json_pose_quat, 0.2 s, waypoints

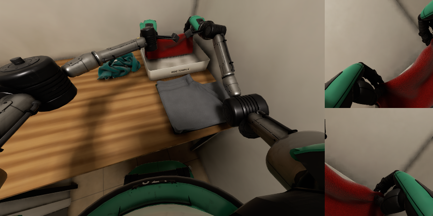R 802 -233 129, 59 10 -80, 79 12 60, 2, tips 15 44 121, 22 61 126, 4 62 127, -13 52 122, -27 54 109. L 767 -37 130, 60 -2 -80, -80 4 -60, 1, tips 17 -44 122, 22 -62 127, 5 -59 126, -13 -51 121, -27 -54 109. Base. Head -7 49. Camera 151 -9 432, 51 -8 -86, -12 -99 2
{"right": {"position": [0.802, -0.233, 0.129], "rotation": [0.201, 0.616, 0.722, 0.241], "gripper": 0.002, "thumb": [0.015, 0.044, 0.121], "index": [0.022, 0.061, 0.126], "middle": [0.004, 0.062, 0.127], "ring": [-0.013, 0.052, 0.122], "little": [-0.027, 0.054, 0.109]}, "left": {"position": [0.767, -0.037, 0.130], "rotation": [0.222, -0.657, 0.684, -0.226], "gripper": 0.001, "thumb": [0.017, -0.044, 0.122], "index": [0.022, -0.062, 0.127], "middle": [0.005, -0.059, 0.126], "ring": [-0.013, -0.051, 0.121], "little": [-0.027, -0.054, 0.109]}, "base": [0.000, 0.000, 0.000], "head": [-0.119, 0.851]}

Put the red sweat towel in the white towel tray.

{"right": {"position": [0.797, -0.235, 0.116], "rotation": [0.195, 0.618, 0.726, 0.231], "gripper": 0.000, "thumb": [0.020, 0.074, 0.103], "index": [0.019, 0.035, 0.115], "middle": [0.004, 0.047, 0.120]}, "left": {"position": [0.763, -0.038, 0.118], "rotation": [0.213, -0.660, 0.687, -0.219], "gripper": 0.000, "thumb": [0.020, -0.077, 0.103], "index": [0.019, -0.036, 0.115], "middle": [0.005, -0.046, 0.120], "ring": [-0.013, -0.052, 0.121]}}
